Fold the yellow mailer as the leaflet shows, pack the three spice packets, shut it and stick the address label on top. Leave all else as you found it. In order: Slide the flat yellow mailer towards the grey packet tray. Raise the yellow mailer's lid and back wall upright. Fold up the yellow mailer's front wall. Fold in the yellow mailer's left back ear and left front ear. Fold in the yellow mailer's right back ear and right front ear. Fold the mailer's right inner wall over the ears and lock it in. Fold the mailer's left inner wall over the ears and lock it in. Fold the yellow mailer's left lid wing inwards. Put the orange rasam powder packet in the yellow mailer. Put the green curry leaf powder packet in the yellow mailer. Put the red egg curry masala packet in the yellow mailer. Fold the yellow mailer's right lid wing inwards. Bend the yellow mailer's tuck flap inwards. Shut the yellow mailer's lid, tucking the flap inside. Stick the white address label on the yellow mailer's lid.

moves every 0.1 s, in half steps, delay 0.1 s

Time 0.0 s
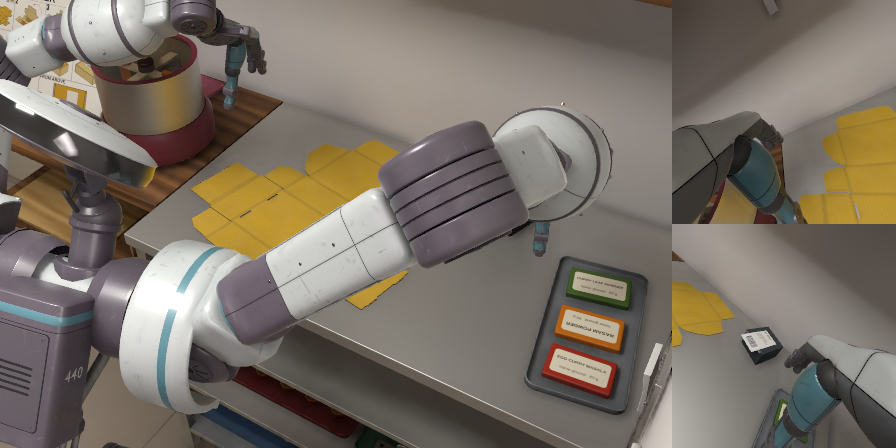C542 R589724501500600500534500594119t521486652i530630654m506630655e527619391 L449710594500600500466500406119t522514652i530370654m506370654e330689577

hold
B497502495
B489507482
B478513464
B469520448
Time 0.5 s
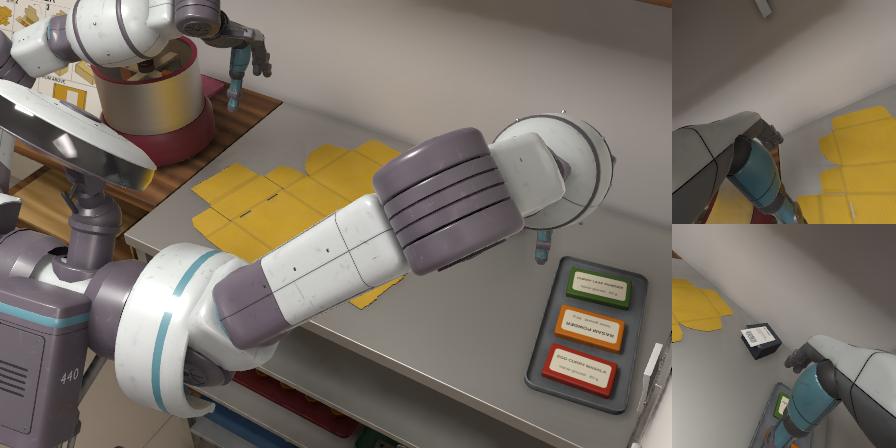C542 R590725493500600499537501593119t521486652i530630654m506630655e525619388 L453711591500600499463499407119t522514652i530370654m506370654e331689577

B463524438
B461526434
B462526436
B467523443
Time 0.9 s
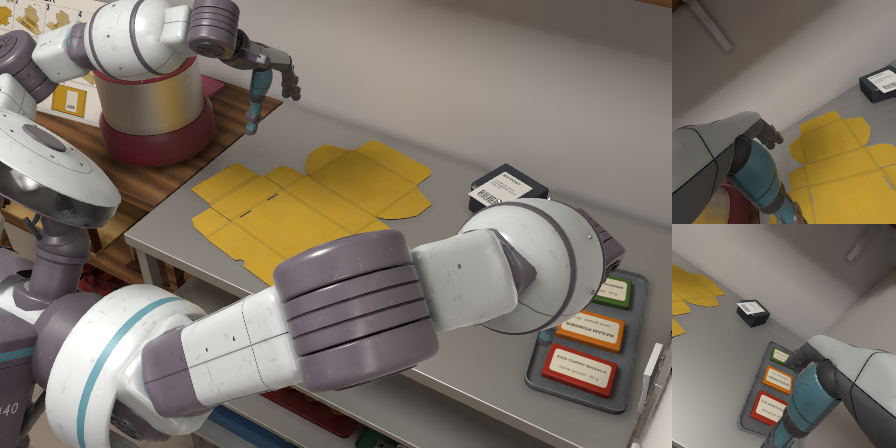C542 R584724444500600500553500585119t521486652i530630654m506630655e503619356 L467709565500600500447500415119t522514652i530370654m506370654e345688576

B474517456
B484510472
hold
hold
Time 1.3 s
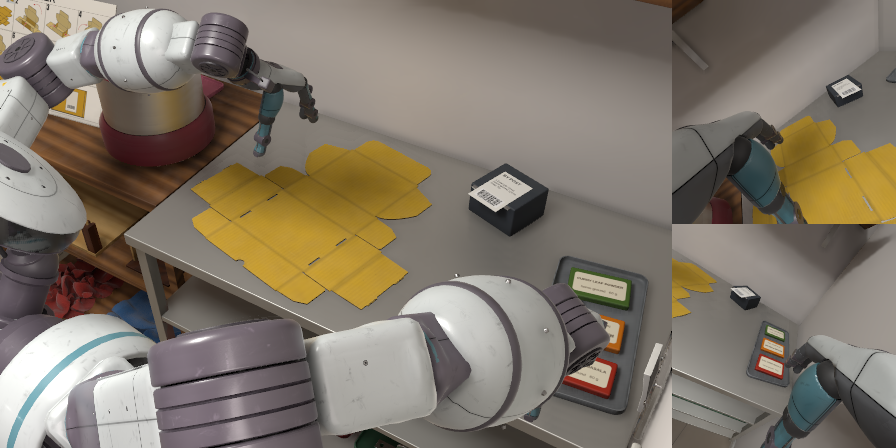C542 R575724415501600501563499578119t521486652i530630654m506630655e481619332 L474709549500600500437500422119t522514652i530370654m506370654e356688573

hold
hold
hold
hold
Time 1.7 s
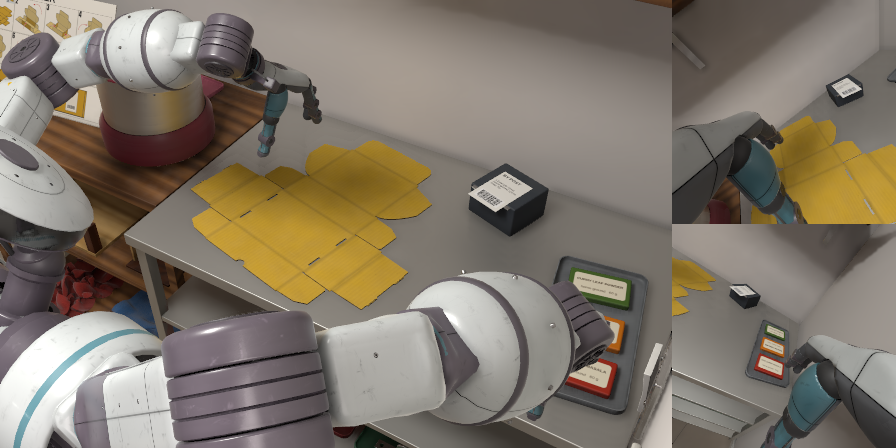C542 R577725418500600500562500578119t521486652i530630654m506630655e482619334 L475710551500600500438500422119t522514652i530370654m506370654e356689573

hold
hold
hold
hold
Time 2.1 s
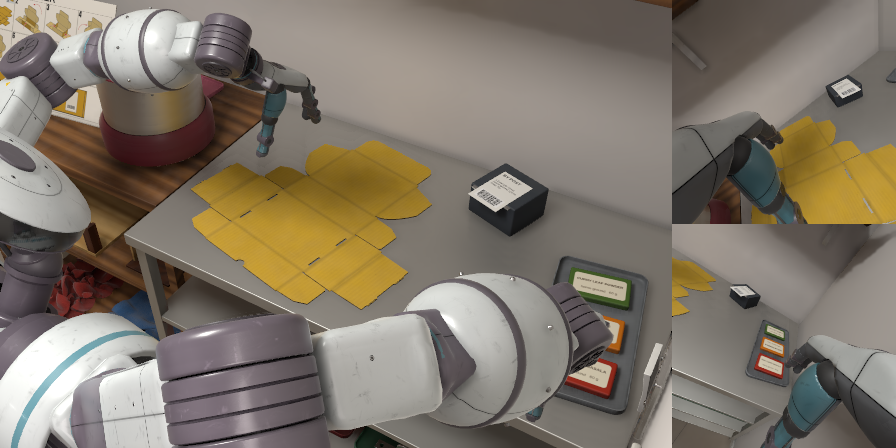C542 R577725417500600500562500578119t521486652i530630654m506630655e482619333 L475710550500600500438500422119t522514652i530370654m506370654e355689573

hold
R498496499e498492506 L498494499e504506501
R500486500e495474516 L500486500e512516501
R500474500e493458522 L500474500e516514498
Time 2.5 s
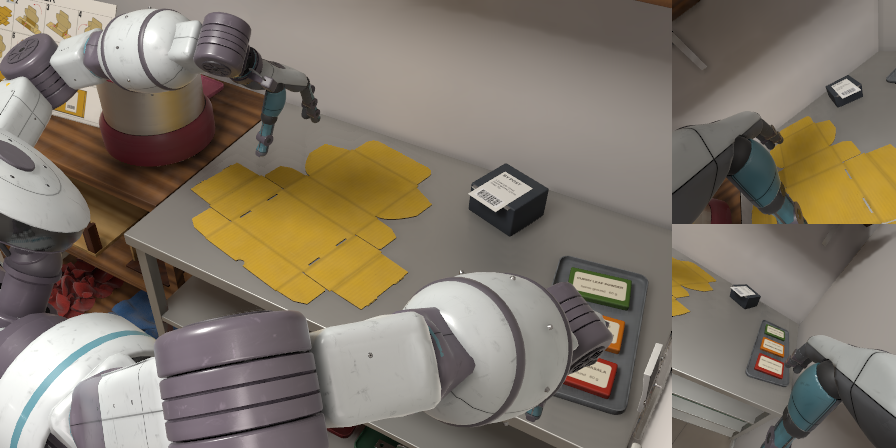C542 R576723417500600500562500578119t521486652i530630654m506630655e482617335 L474708550500600500438500422119t522514652i530370654m506370654e356690573

R500464500e493448522 L500464500e517504497
R500454500e491444521 L498454499e516496494
R500446500e488442521 L499446497e519490493
R500452500e491446518 L501452498e514486493
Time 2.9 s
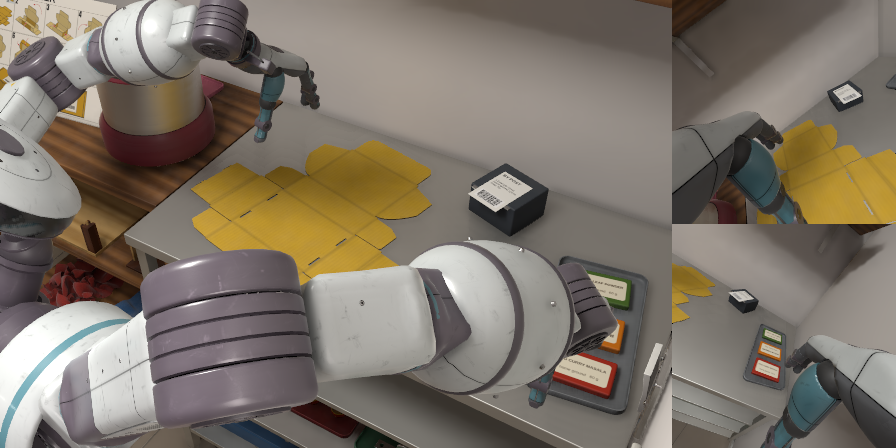C542 R576715417500600500562500578119t521486652i530630654m506630655e480608338 L474700550500600500438500422119t522514652i530370654m506370654e359690572

R500458500501500498500e494452513 L500458500e512482493
R500462500e496454509 L501460503e507480493
R500458500e496454509 L500458500503500499500e507476493
R500456500e495454511 L500456500e507474493
